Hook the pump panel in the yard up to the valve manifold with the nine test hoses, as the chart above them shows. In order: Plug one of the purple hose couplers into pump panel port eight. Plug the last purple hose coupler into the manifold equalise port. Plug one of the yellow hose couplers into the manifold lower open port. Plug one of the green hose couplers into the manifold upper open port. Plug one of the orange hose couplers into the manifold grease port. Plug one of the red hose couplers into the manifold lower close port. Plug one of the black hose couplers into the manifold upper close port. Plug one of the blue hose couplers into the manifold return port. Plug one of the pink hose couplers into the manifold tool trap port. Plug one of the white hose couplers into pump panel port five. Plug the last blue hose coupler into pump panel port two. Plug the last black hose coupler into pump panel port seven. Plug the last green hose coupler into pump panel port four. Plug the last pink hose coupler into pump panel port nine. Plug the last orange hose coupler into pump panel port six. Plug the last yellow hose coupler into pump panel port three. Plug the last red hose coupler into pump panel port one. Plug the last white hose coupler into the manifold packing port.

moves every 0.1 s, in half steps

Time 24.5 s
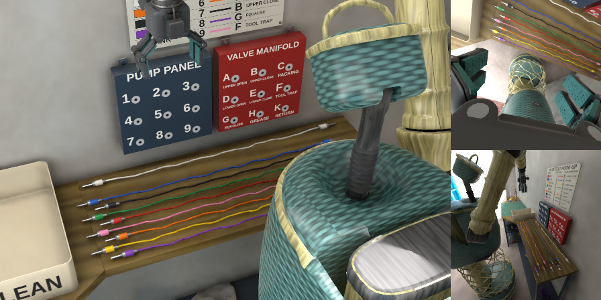C540 R471674530500600500590500544112e591605538

hold
B495500502
B483500507
B467500513
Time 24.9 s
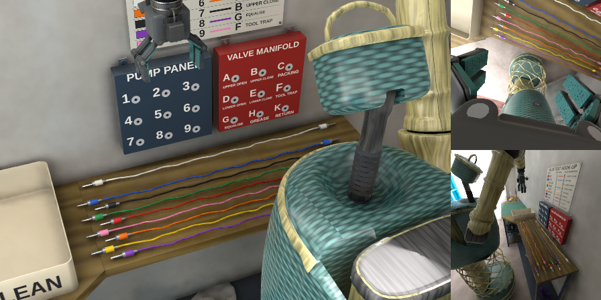C540 R472674525500600499589501545112e591605536

B455499517
B450499520
B451499519
B459499515
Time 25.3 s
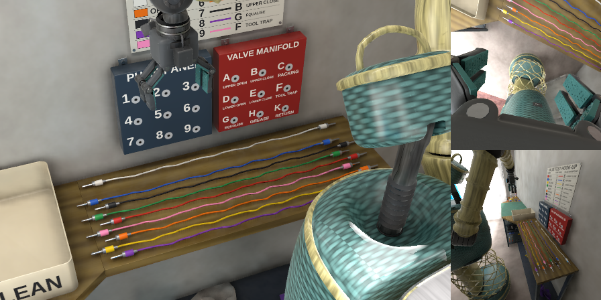C540 R477674500500600500586500550112e595605519

B472500510
hold
hold
hold
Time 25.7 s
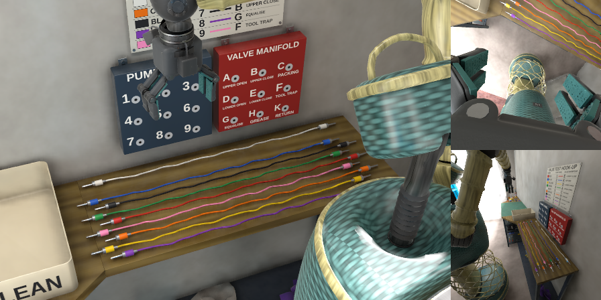C540 R478674496500600500586500551112e597605513

hold
hold
hold
hold
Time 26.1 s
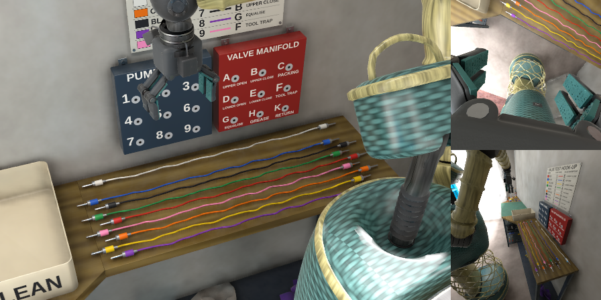C540 R478674495500600500586500551112e597605513

hold
R497504499500498500500
R489518504500494500500
R475538514500488500500e475510507
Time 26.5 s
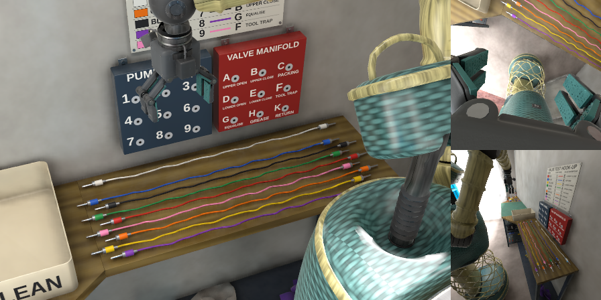C540 R477676496499600500584501554112e596606514

R464558523500480500500e463514510
R455576524500474500500e453522516
R451594528499468503500e443528520
R445610530499462503500e436534523
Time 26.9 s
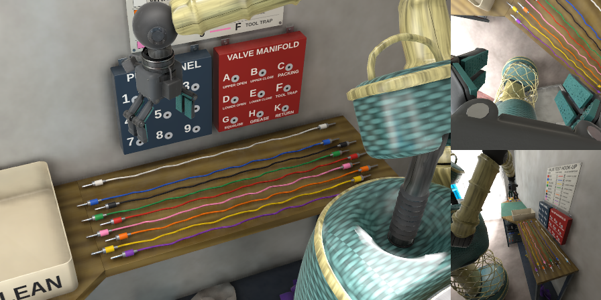C540 R467694502499600499571501571112e585610517

R443624530501456502500e428540524
R444638528501452502500e423548523
R445646525501450504500e422552521
R450652521501448504500e422556519
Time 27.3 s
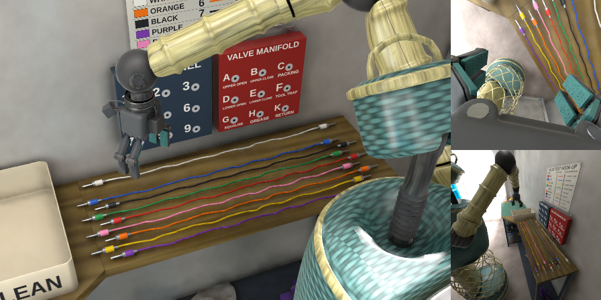C540 R455724508499600499541502591112e569621523

R457654517501444504500e423560517
R463652510501444504500e426562513
R469646503502446506500e431560509
R476636499502448506500e436558507
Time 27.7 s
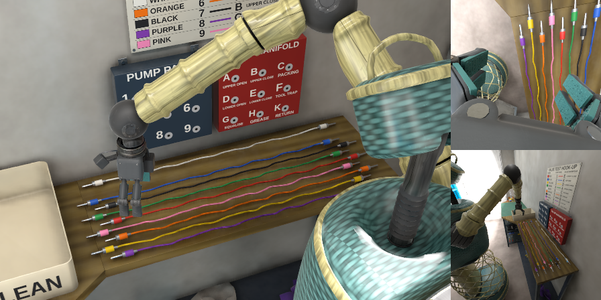C540 R447757510497600499501501600112e552635526

R483624494501452504500e444554504
R488610492501458504500e451548500
R492592490501464504500e459542499
R496572491501470504500e468534500
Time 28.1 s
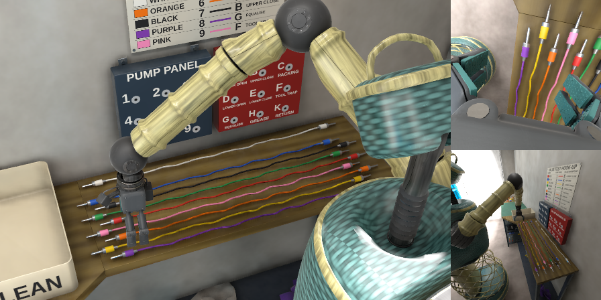C540 R445779508496600498471501596112e541646527

R497552493501478504500e478524498
R500532494501486502500e487514499
R499512498e495504498
hold
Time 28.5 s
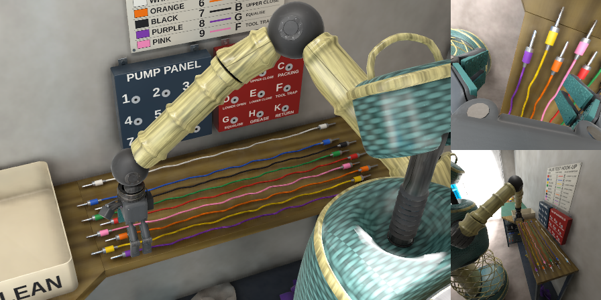C540 R445785507495600498463500593112e537650527

hold
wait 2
R499508498500498500460
R499516496500498500460
R498524494500498500460
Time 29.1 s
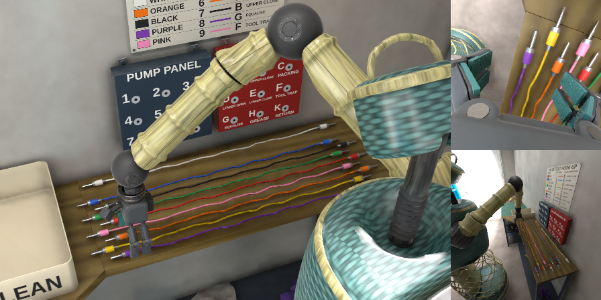C540 R444787507495600498462500593094e536651527

R496526495500498500460
R499530496500498500460
R499530498500498500465
R498528501
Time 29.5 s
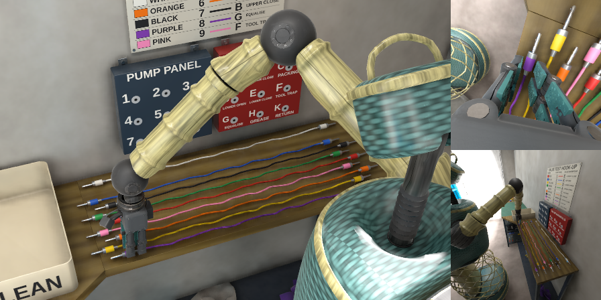C540 R444793506495600498461500592023e533654526

R498526501
R499522498
R499514498
R499514498
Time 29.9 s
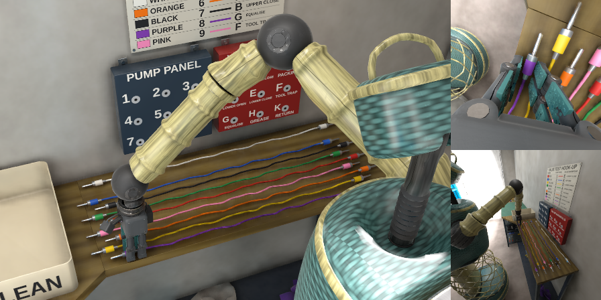C540 R444796506496600498461500592023e531656526

hold
hold
R499508498
R499504498
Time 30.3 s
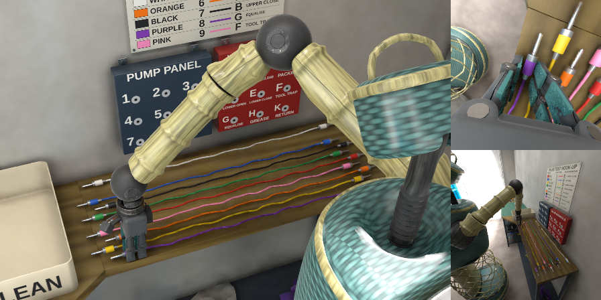C540 R444796506496600499461500592023e531656526

R499502498
hold
hold
R499502498499500503490
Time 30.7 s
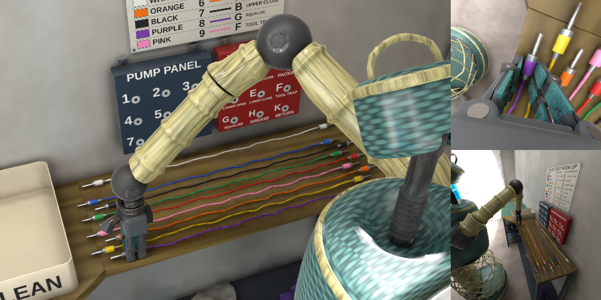C540 R444796506496600498460500592023e532656526

R499502498499500503490
R499502498498502501490
R500502500500502500492
R500502500500500500492
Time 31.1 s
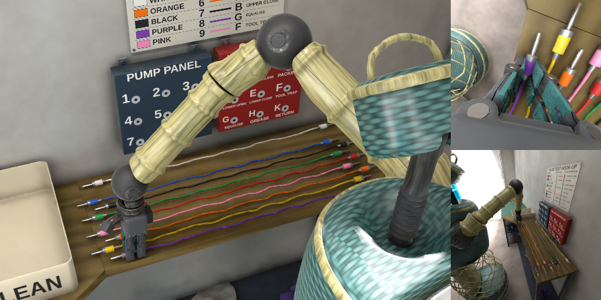C540 R444796506495600498461500592015e532656526

R500502500500500500493
hold
hold
hold
hold
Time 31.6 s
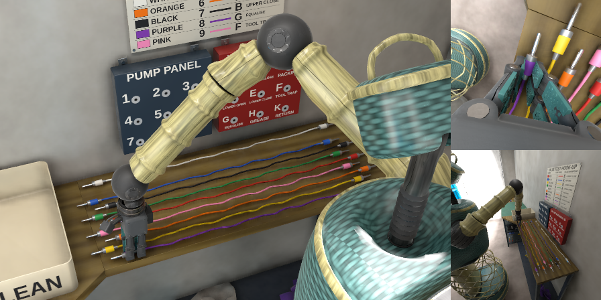C540 R444796506495600498461500592014e532656526

hold
hold
hold
R500480504
R498456511500502500500e523482510
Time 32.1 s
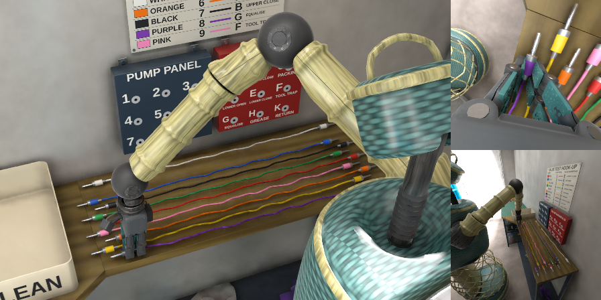C540 R443794507495600498461500592014e532655526

R493436522500512500500
R491432531500522500500
R486436537500532500500
R486446537500536500500
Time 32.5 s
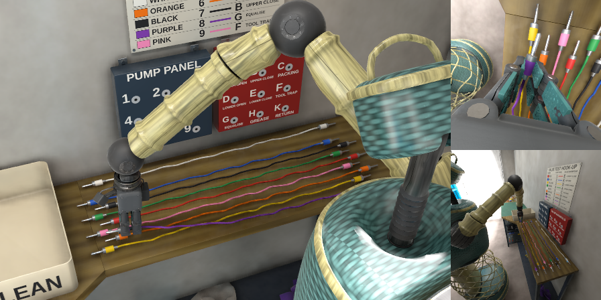C540 R441780514495600499479500598014e538649526

R488450541500536500500
R487452544500536500500
R487456544500538500500e509484496
R488456546500538500500
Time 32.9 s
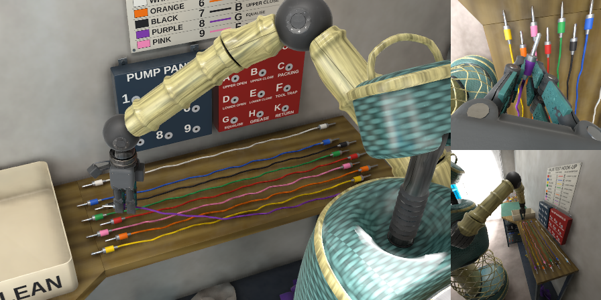C540 R439770523495600500507500600014e540644525

R490460547500536500500
R491460549500536500500
R494462552502536499500
R495462553502536499500
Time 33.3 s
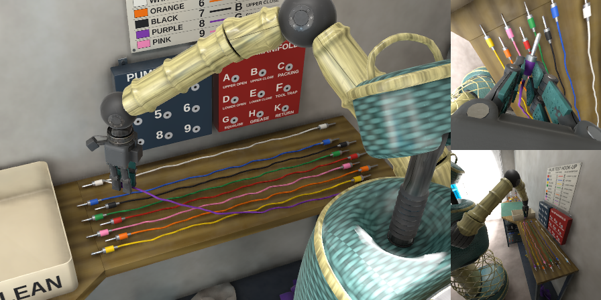C540 R437761534495600502533500594014e542641523

R497468555500538500500
R503470557500538500500
R511476558500536500500
R518480557502536499500e513492506
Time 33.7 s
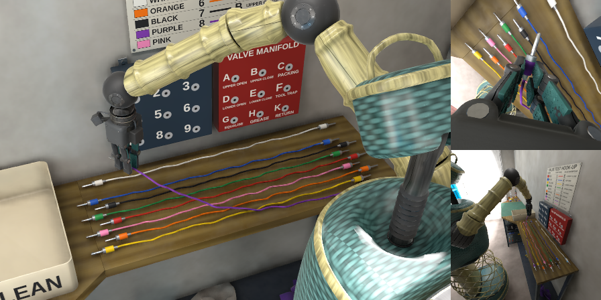C540 R438755546496600503558500581014e543639522

R526488556502538499500e516492507
R533496552500536500500e515490505
R541506546500536500500e515488501
R546510540500536500500e515486501
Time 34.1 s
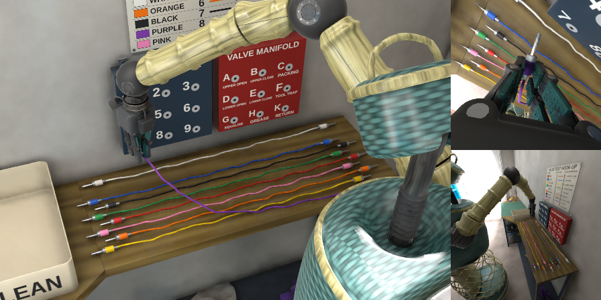C540 R446755557497600504578500562014e547637524

R550516536502538499500e515486499
R553520533502536499500e515486499
R563530529500530500500e519488504
R568536532500524500500e523490510
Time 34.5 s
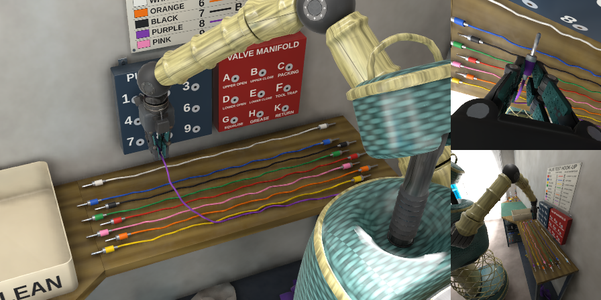C540 R459761564497600505591500541014e550634524

R563536531500514500500
R552532529
R532522526
R514514525
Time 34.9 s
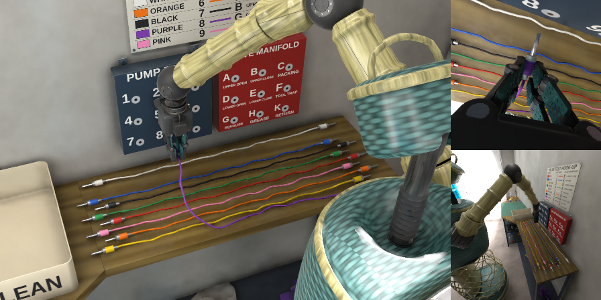C540 R468767571497600505593501537014e555634528

R504506516
hold
hold
hold
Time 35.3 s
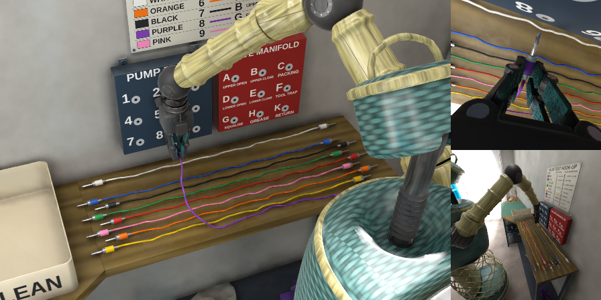C540 R468767572498600505593500538014e555635529

hold
hold
R498498505
R494498513499500498500
R493498516
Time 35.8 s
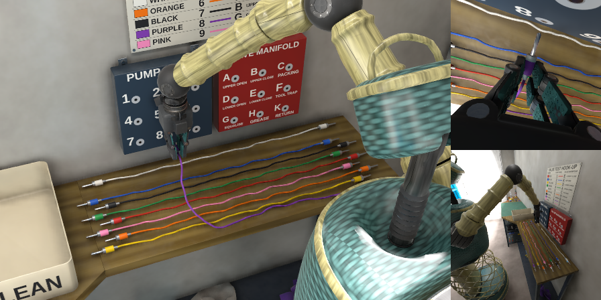C540 R468767573498600505593500538014e555636530

R493498516
R493498516
R493498516
R495500510
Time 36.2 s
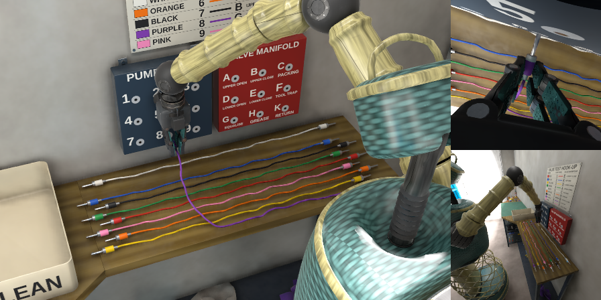C540 R467767577499600504593500537014e554638531

hold
R500498500501500502500
R499498498
hold
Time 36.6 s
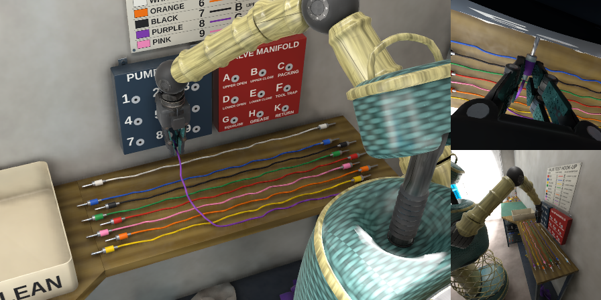C540 R466767577498600504593500537014e554638532

hold
R497498503
R495498508
R494500511508500503500
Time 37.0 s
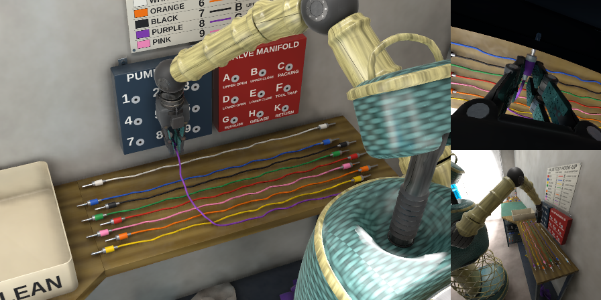C540 R466767579498600505593500537014e554639532

R494502513515500505500
R492500518521498509500
R489500526526498511500
R487498528523498510500
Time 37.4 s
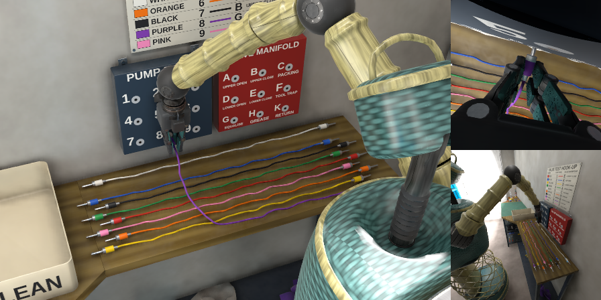C540 R465768580493598517593500537015e551636526

R485498534518500508500
R484496536513500506500
R486496531
R490496523
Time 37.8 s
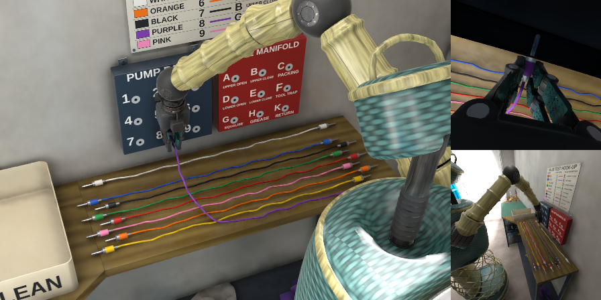C540 R464768583492597521593500537014e548636524

hold
R492496514505498502500
R498496505503498501500e507494502
R498494501e507494502
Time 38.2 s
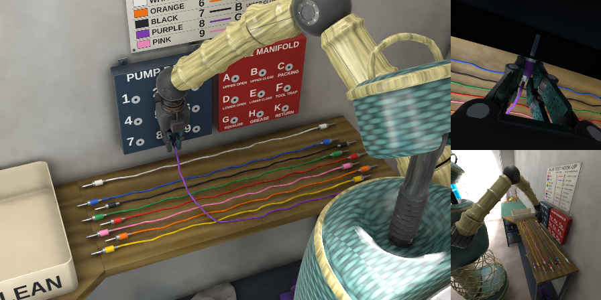C540 R464768583492598521593499537014e549635524

R500496500501500502500e504496499
Re501498497
R500496500
hold
hold
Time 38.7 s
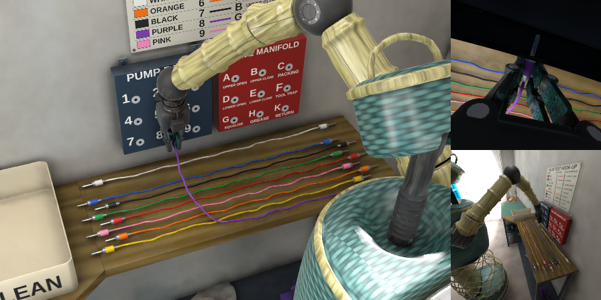C540 R464768583492598520593500537014e549635525

R499496498503500501540
R499496498503500501540
R501498497500500500537
R502500499500500500500
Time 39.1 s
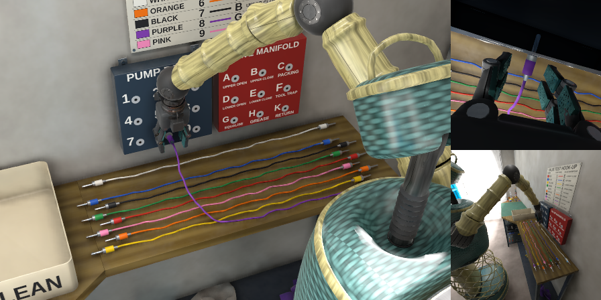C540 R464768583492597521593500537056e549635524

hold
hold
R507492495
R519480488
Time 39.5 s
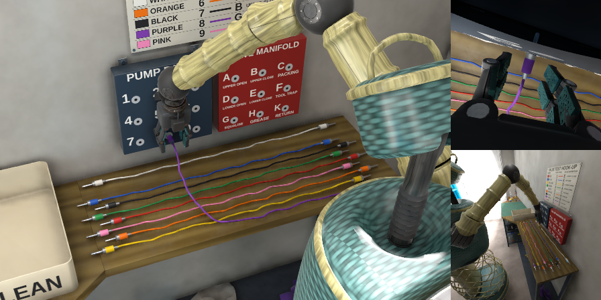C540 R465767582492597521593500537056e550634524

R543468483500504500500
R571466479500510500500
R589474481497520499500
R598484486495528498500
